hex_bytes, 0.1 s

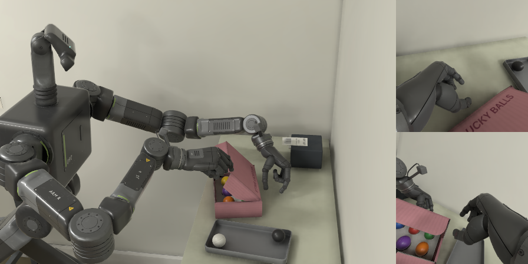R 36 747 1183, 53 81 24, 85 -53 -7, 20, tips 15 22 125, 15 71 126, 6 43 74, -10 40 66, -22 39 60. L 203 889 1299, -26 76 -59, -96 -14 25, 21, tips 15 -22 125, 16 -71 126, 7 -44 74, -10 -40 66, -21 -39 60. Base. Camera 1727, -2 46 89, 100 5 0

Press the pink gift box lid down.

91582582A7E77E983BCA7800800800800800800800800800800800800800800800800800800800800800C7C800800800800800800800800800800800800800800800800800800
